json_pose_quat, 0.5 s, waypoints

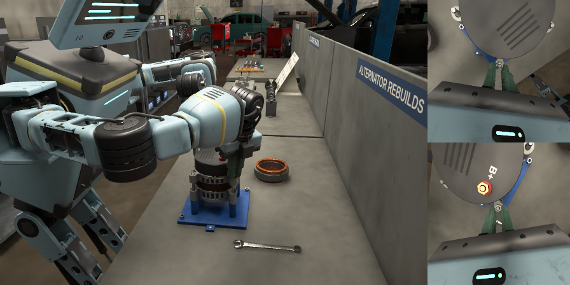R 524 -136 1000, -12 17 -98, 81 59 0, 12. L 406 -5 999, 13 -16 -98, -80 -59 -1, 14. Base. Camera 569 -885 1397, -12 92 -38, 99 12 -2
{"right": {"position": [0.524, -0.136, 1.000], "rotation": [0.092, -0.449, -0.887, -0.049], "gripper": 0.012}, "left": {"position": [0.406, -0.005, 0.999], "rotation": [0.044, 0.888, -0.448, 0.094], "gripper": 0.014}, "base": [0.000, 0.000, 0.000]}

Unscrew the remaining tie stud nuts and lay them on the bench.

{"right": {"position": [0.528, -0.129, 1.000], "rotation": [0.103, 0.044, -0.994, 0.004], "gripper": 0.000}, "left": {"position": [0.402, -0.013, 1.000], "rotation": [-0.004, 0.994, 0.045, 0.103], "gripper": 0.000}}
